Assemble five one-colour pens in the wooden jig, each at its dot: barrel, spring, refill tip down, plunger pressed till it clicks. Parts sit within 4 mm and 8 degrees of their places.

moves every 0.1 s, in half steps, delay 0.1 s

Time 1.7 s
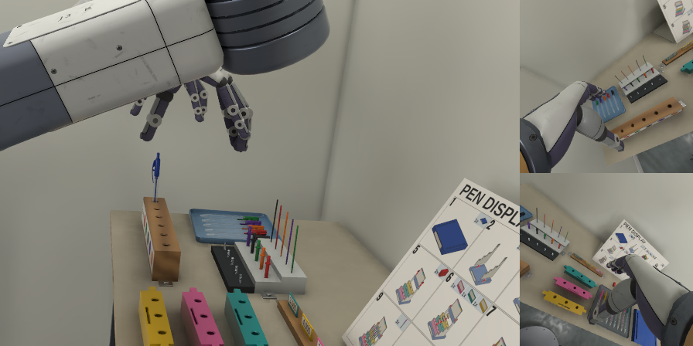C513 R485546469500600500597500523096t515488623i521606624m504606625r487607622l472604602e501502390 L465555559500600500403500477096t515512623i521394624m504394625r487393622l472396602e379554579

hold
Lm500502500
Li498500500m500519499r500511501l500502501
Li496500500m500544485r500542494l502524507
Li495500500m501555462r502563467l506554496
Lm502541456r503551448l507561468
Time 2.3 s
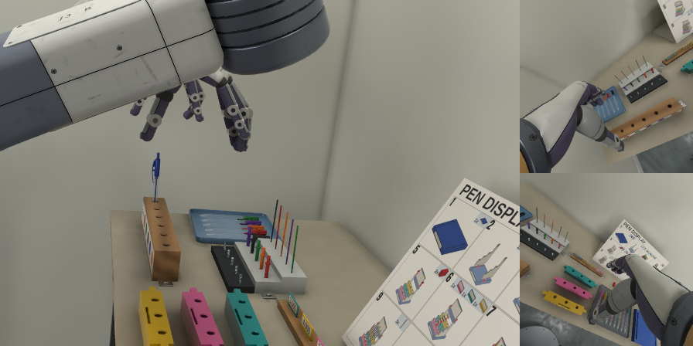C513 R485546469500600500597500523096t515488623i521606624m504606625r487607622l472604602e501502390 L465555559500600500403500477092t515512623i519394624m504416623r487410622l472402605e379554579

Li498500500m502518469l505539455
Lm501504487l501511465
Lm500501494l500500486
Lm500500495r500499495l500499494
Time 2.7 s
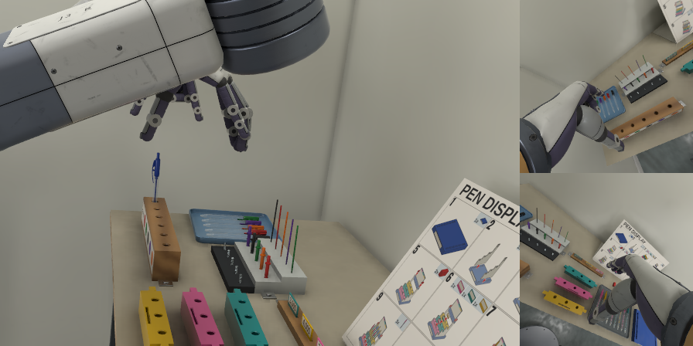C513 R485546469500600500597500523096t515488623i521606624m504606625r487607622l472604602e501502390 L465555559500600500403500477072t515512623i516395624m506456579r490461571l479462566e379554579

Rm500498500 Lm500500497l501499496
Ri498500500m500481499r500489501l500498501
Ri496500500m500456485r500458494l502476507
Ri495500500m502445462r502437467l506446496
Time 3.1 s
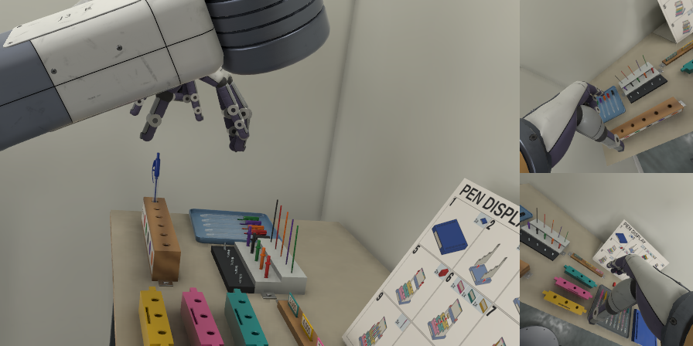C513 R485546469500600500597500523096t515488623i520606624m504594625r487599622l472602603e501502390 L465555559500600500403500477072t515512623i515395624m506456575r490460566l479461560e379554579

Rm502459456r503449447l507439468
Ri498500500m502482469r502477457l505461455
Rl501489465
Rm500499494r500500496l500501484
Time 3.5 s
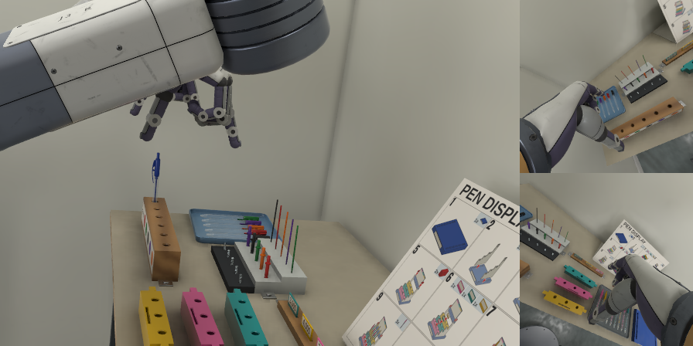C513 R485546469500600500597500523071t515488623i516604624m506544581r490540574l479538577e501502390 L465555559500600500403500477072t515512623i515395624m506456575r490460566l479461560e379554579

Rm500500495r500500498
Rr500501495l501500497
R505500495500498502500r500501496
R512498488499496504500r500500498
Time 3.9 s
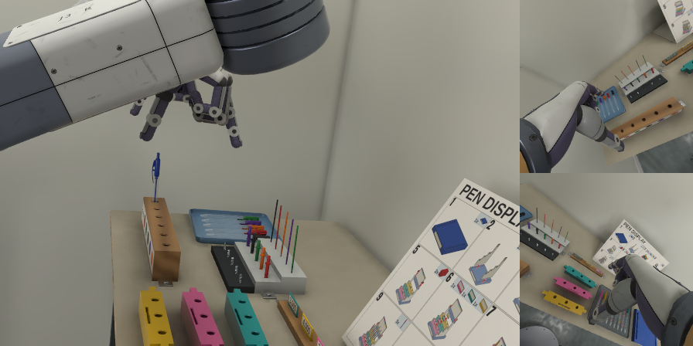C513 R485546469500600500597500523072t515488623i515605624m506543574r490540567l479539561e501502390 L465555559500600500403500477072t515512623i515395624m506456575r490460566l479461560e379554579

R520496477499494506500r500500499
R528494468501492508500
R533494457501488508500
R539496448501486508500
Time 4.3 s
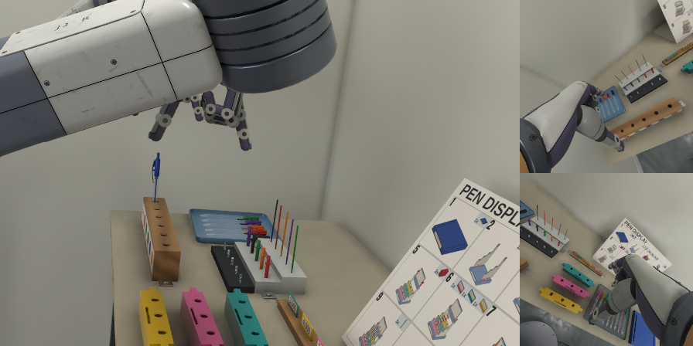C513 R489546464495600500596505528072t515488623i515605624m506543574r490540566l479539560e502505383 L465555559500600500403500477072t515512623i515395624m506456575r490460566l479461560e379554579

R545496438503484509500
R548498429503484509500
R548500421503482507500
R547502414503482505500
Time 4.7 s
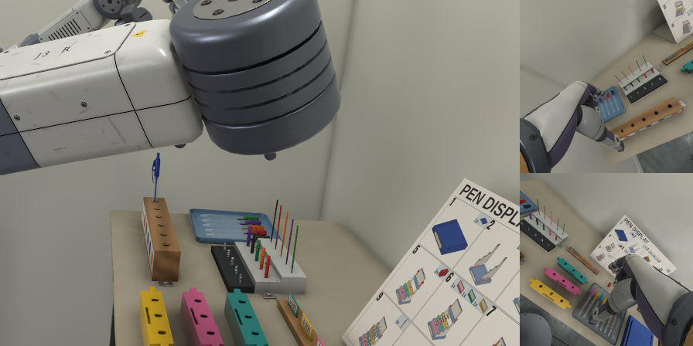C513 R498545451490599500592509538072t515488623i515605624m506543574r490540566l479539560e502513365 L465555559500600500403500477072t515512623i515395624m506456575r490460566l479461560e379554579

R546504408504482503500e460546386
R544508404504482501500e449544390
R538510403505482497500
R532510402503484494500
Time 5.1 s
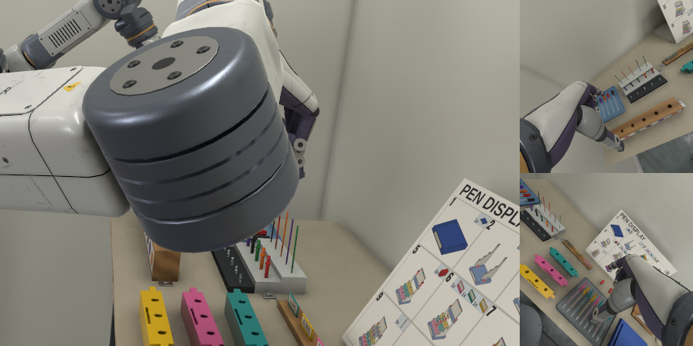C513 R507546433488599502586509550072t515488623i515605624m506543574r490540566l479539560e495522343 L465555559500600500403500477072t515512623i515395624m506456575r490460566l479461560e379554579

R526510403501486492500
R521510410500488490500
R518510418500490490500
R512510425497492491500
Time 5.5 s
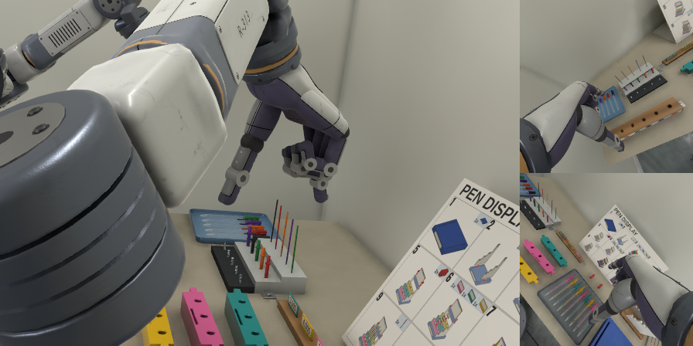C513 R512548414494600502581504558072t515488623i515605624m506543574r490540566l479539560e481530325 L465555559500600500403500477072t515512623i515395624m506456575r490460566l479461560e379554579

R508508437497494491500
R504506450497494493500
R504506464497496495500
R502504478
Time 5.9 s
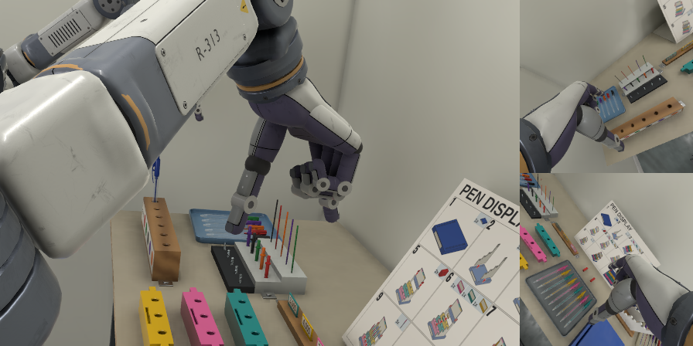C513 R514550402499600501579501562072t515488623i515605624m506543574r490540566l479539560e469534316 L465555559500600500403500477072t515512623i515395624m506456575r490460566l479461560e379554579

hold
R500500498500500498500
hold
hold
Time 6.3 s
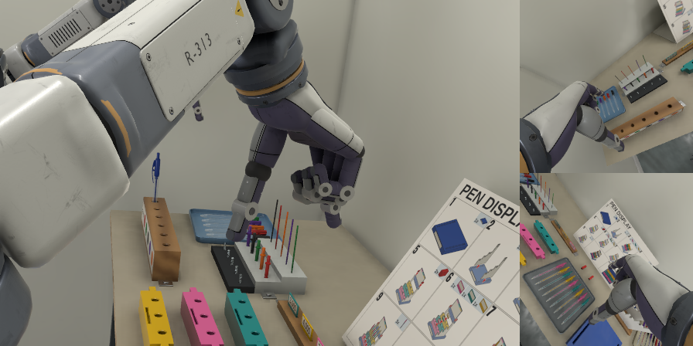C513 R514550400500600500578500562072t515488623i515605624m506543574r490540566l479539560e467535314 L465555559500600500403500477072t515512623i515395624m506456575r490460566l479461560e379554579

hold
B500500508
B500501523
B500503542
B500504557
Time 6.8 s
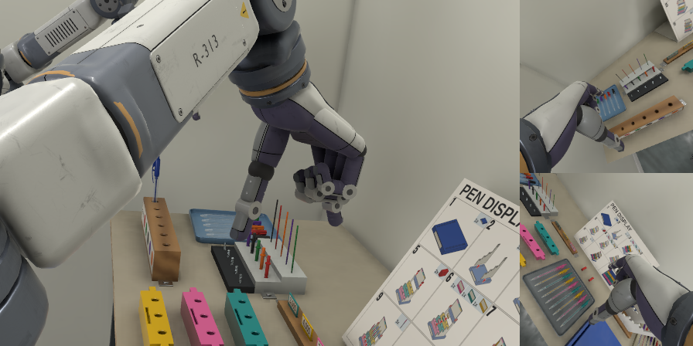C513 R515550403500600500577500564072t515488623i515605624m506543574r490540566l479539560e470535316 L462555561500600500403500475072t515512623i515395624m506456575r490460566l479461560e375554579

B500504564
B501504563
B501503556
B500502541
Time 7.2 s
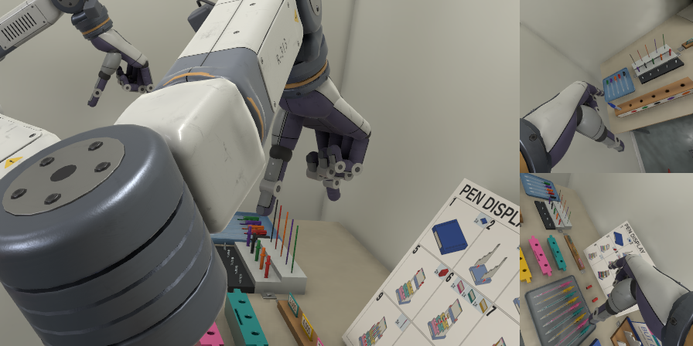C513 R519550426500600500565500576072t515488623i515605624m506543574r490540566l479539560e489535332 L440555573500600500409500459072t515512623i515395624m506456575r490460566l479461560e351554575

B500501522
hold
hold
hold
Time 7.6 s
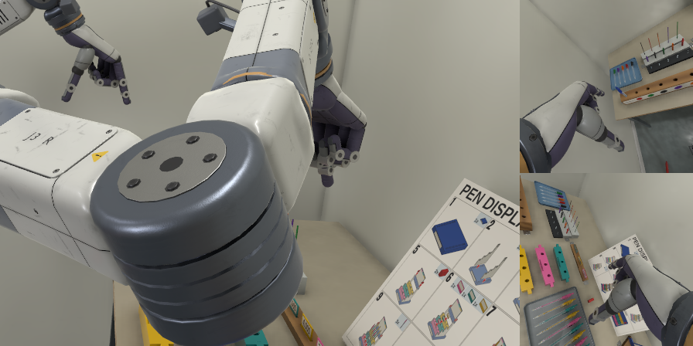C513 R519550437500600500559500581072t515488623i515605624m506543574r490540566l479539560e497535341 L429555576500600500413500451072t515512623i515395624m506456575r490460566l479461560e341554572

hold
hold
R500498500 L500498500
R500488500e500486500 L500486500e500488500
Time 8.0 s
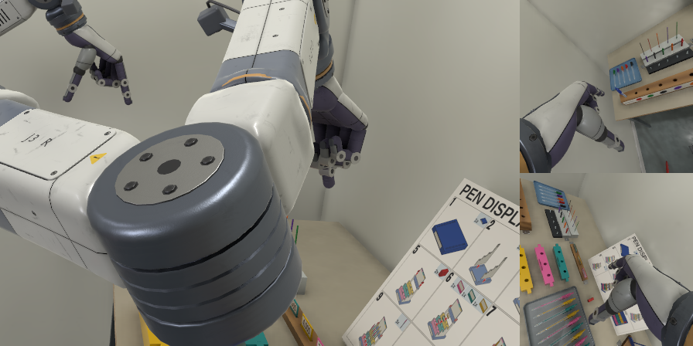C513 R519550436500600500559500581072t515488623i515605624m506543574r490540566l479539560e497535340 L430555576500600500412500452072t515512623i515395624m506456575r490460566l479461560e341554572

R500470500e500468500 L500470500e500470500
R500452500e502456502 L500454500e500454500
R500446500e502454502 L500448500e502448502
R500450500e504456503 L500448500e502450502
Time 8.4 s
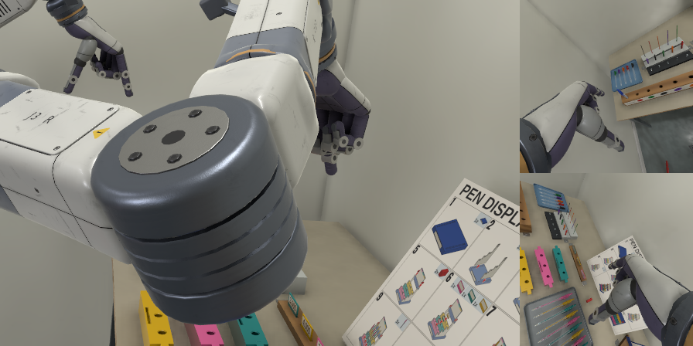C513 R519545436500600500559500581072t515488623i515605624m506543574r490540566l479539560e497530341 L430550576500600500412500452072t515512623i515395624m506456575r490460566l479461560e341549572

R500460500e500458500 L500460500e500460500
R500476500e496466497 L500474500e499474496
Le498490498
hold
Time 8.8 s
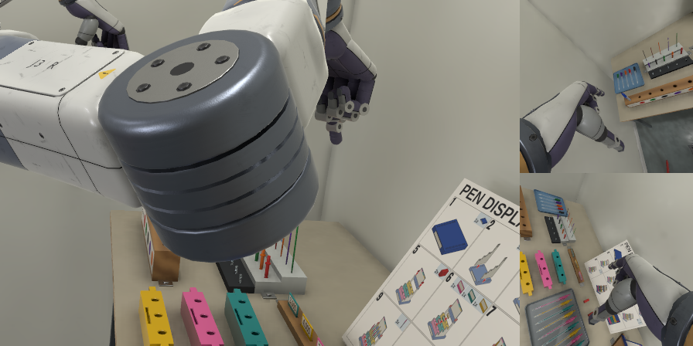C513 R520536436500600500559500581072t515488623i515605624m506543574r490540566l479539560e497521341 L430541576500600500412500452072t515512623i515395624m506456575r490460566l479461560e341540572

hold
hold
hold
hold
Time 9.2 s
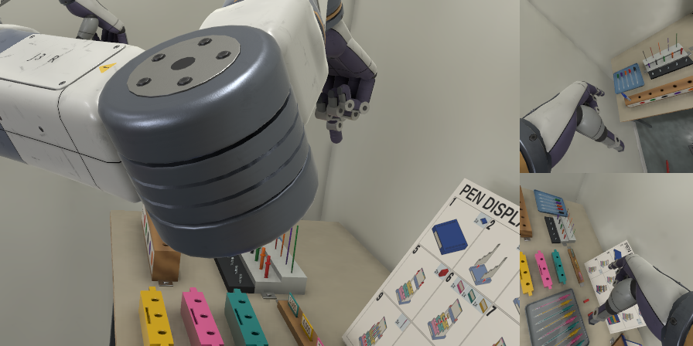C513 R520536436500600500559500581072t515488623i515605624m506543574r490540566l479539560e497522341 L430541576500600500412500452072t515512623i515395624m506456575r490460566l479461560e341540572

L500500500e506506501
Le513518504
Le519524505
Le521526506
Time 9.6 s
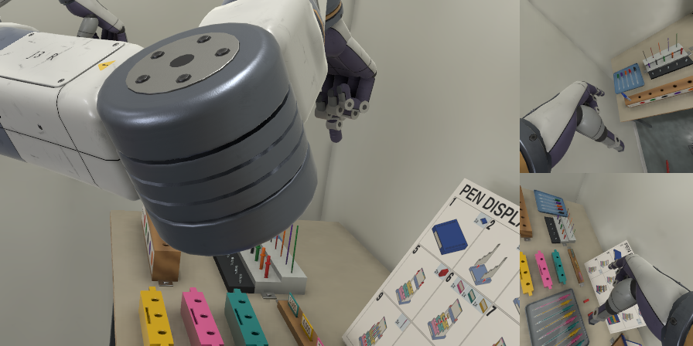C513 R519536436500600500559500581072t515488623i515605624m506543574r490540566l479539560e497521341 L430541576500600500412500452072t515512623i515395624m506456575r490460566l479461560e342542572

Le524526504
Le528530505
Le532532505
Le536534506
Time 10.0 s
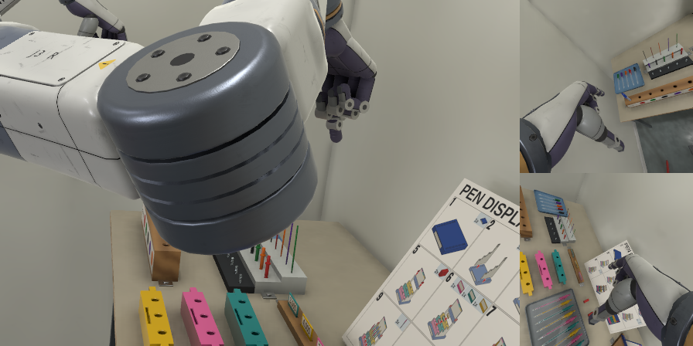C513 R519536436500600500559500581072t515488623i515605624m506543574r490540566l479539560e497521341 L430541576500600500412500452072t515512623i515395624m506456575r490460566l479461560e347547573

Rt500503501i500497501 L502500500t500497501i500503501e540534505
R502506512500496500500t500512501i500489501 L512506500500494500500t500488501i500511501e530514505
R503514529500492500500i500489501 L527512498500488502500i500511501e507484509
R504522547500488500500t500513500i500487500 L543518497501482504500t500488500i500513497e493450515
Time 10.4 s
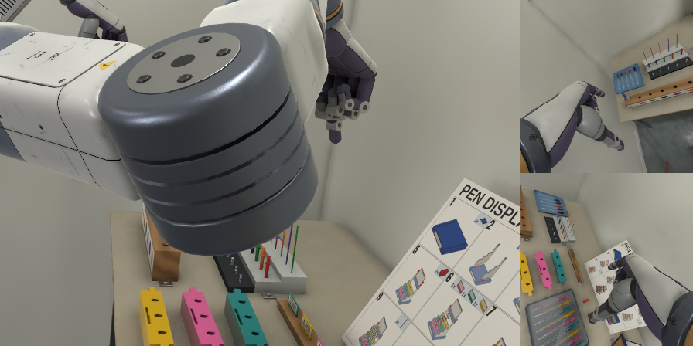C513 R520536437500600500558500581065t515492624i515601625m506543574r490540566l479539560e497521341 L431541576500600500413500451065t515508624i515399625m506456575r490460566l479461560e354553574

R507526558500484500500t500511500i500487500 L553520499501478504500t500491496i500513489e497430518
R510530564500482500500t500513500i500487500 L557524499500476502500t500489489i500514483e515450519
R511532571500482500500t500514500i500487500 L559526500500474502500t501488483i501511486e560492520
R510536577500480500500t500512500i500488500 L565528499500472502500t501491486i501510493
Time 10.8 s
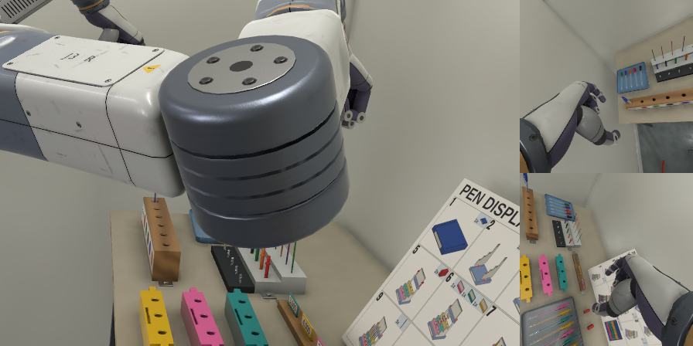C513 R521541447500600500550500587041t515508624i516583625m506543574r490540566l479539560e504522349 L440545576497600500421498439040t515492621i516419615m506456575r490460566l479461560e355542577

R510538585500478500500t500510500i500488500 L573528498500470502500t501488492i501510499
R511544591502474500500t500509500i500489500 L578534497499468504500t500490497i501512500
R511542593502474500500t500509500i500489500e536512575 L578532497499466504500t501488499i501511500e607522502
R511544595502474500500t500510500i500493500e534510579 L578532497499466504500i501506500e589496503
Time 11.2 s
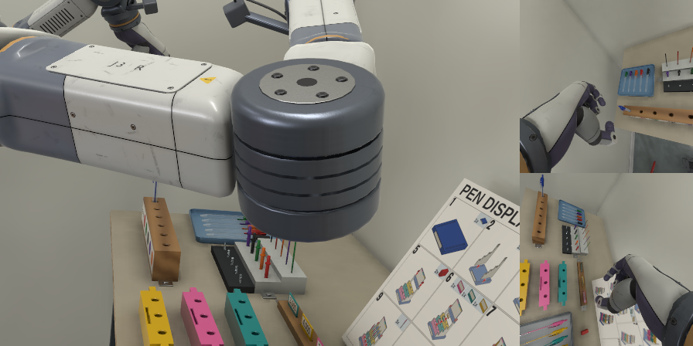C513 R523549464500600500536500593020t515522624i516569625m506543574r490540566l479539560e513525362 L454551575495600499435496424019t517478607i517432608m506456575r490460566l479461560e375549580

R511542595500474498500t500510500i500495500 L578532497499466504500t501495500i501504500e576472505
R511544595500474498500t500504499i500495499 L577534499499466504500t500495500e575462502
R511540591502476498500t500500499i500499500 L579534499499466504500t500503499i501505498m500500499r500500499e575464498
R510538585502478500500t501507498i501493498l500500499 L579534499499466504500t500504500i500501500m500500499r500500499e576470492
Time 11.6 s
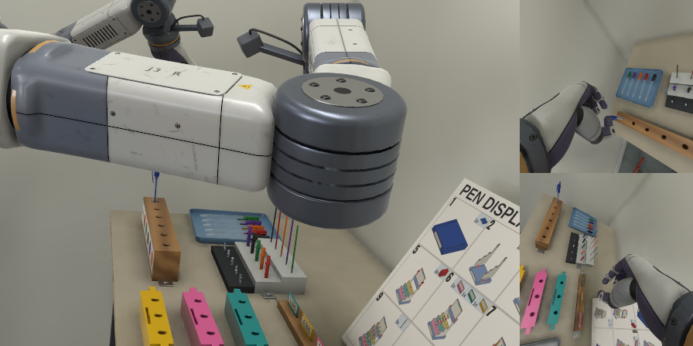C513 R525558483500600499518501598005t515532624i516561625m506543574r490540566l479539560e519528379 L469558575492600497455494411007t518469607i518439608m506457574r490460566l479461560e392545581

R507530568502482500500t502519494i503483493m500500497r500500497l500500498 L578536497497466504500t500499499i500502499e577478486
R506522548500486500500t503530487i505472486l501500497 L577538499498466502500t501490497i501507496m500500498r500500498l500500498e578484481
R504512525t499495502i499506502m500500501r500500501l500500501 L577546503498466502500t500499500i499499500m500500499r500500499l500501500e580498473
R500504510t500494502i499505502m501500500r500501500l500501500 L576556507498466502500t500501501m500500501r500500501l500500501e579510466
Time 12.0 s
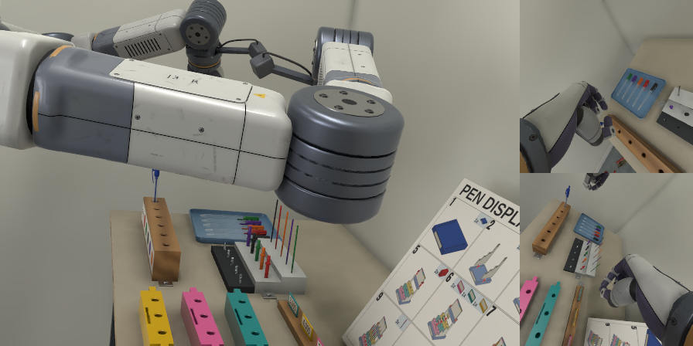C513 R527564497500600500505500600000t516542621i517551622m506544572r490540564l479539558e521531393 L485565574491599493478491403004t518468605i519443606m506457573r490460565l479461559e409540578

Rt499492502i498509503m500500502r500500502l500500502 L569572509498468502500t499501502e568510467
Rt500495501 L560582518500472502500t500498500e553500472
L546590526500476500500t500498500e538508476
Rt500499501 L536598530500480498500e530524477
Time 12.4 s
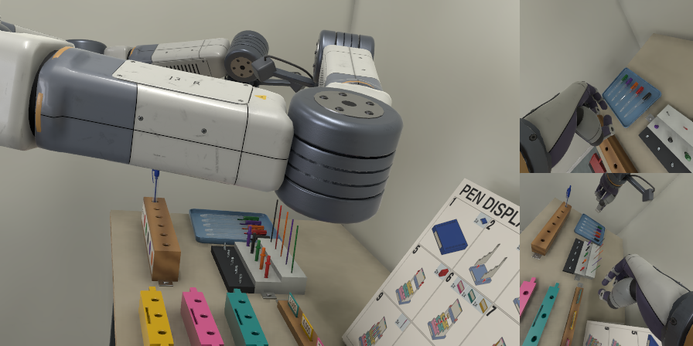C513 R527565499500600500504500600002t515534624i516559625m506543574r490540566l479539559e521532394 L499578576491599490500490401004t517467606i518440608m506457574r490460566l479461560e423541572

R500500500 L526602529500484498500
L520602526500488500500
Rt500501500 L513596516500492500500
L509592510500494498500
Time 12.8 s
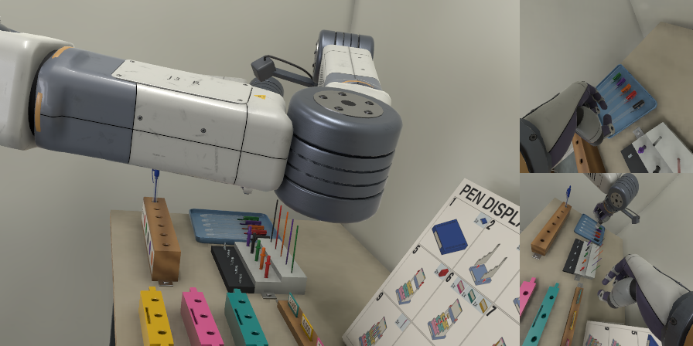C513 R527565499500600500504500600004t515533624i516560625m506544574r490540566l479539560e521532394 L505598582492599488512489401003t518466606i518440608m506457574r490460566l479461560e429547567

L503576505
L500556502
L500530500
L500512500
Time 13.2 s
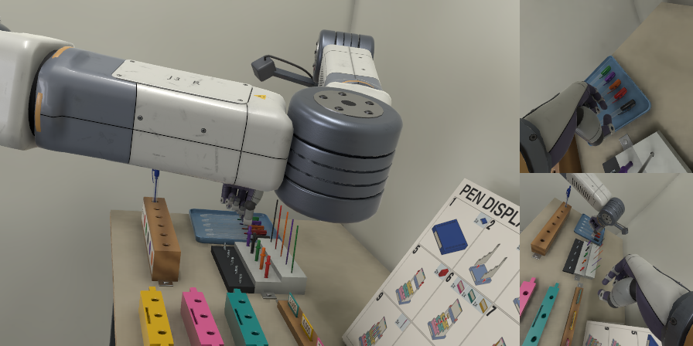C513 R527565499500600500504500600003t515534624i516560625m506544574r490540566l479539560e521532394 L506614583493599488515489402003t518466606i518440608m506457574r490460566l479461560e430554563

hold
hold
hold
L500512500
L500524498500502500500
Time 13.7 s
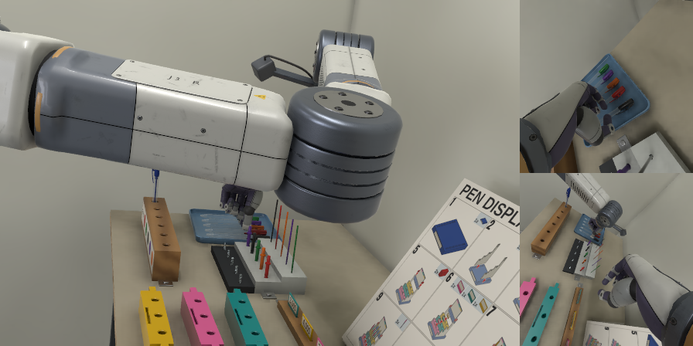C513 R527565499500600500504500600003t515534624i516560625m506544574r490540566l479539560e521532394 L506615583493599488515490402003t518466606i518440608m506457574r490460566l479461560e430555563

L501526494
L501516492
L501512494
L501514496
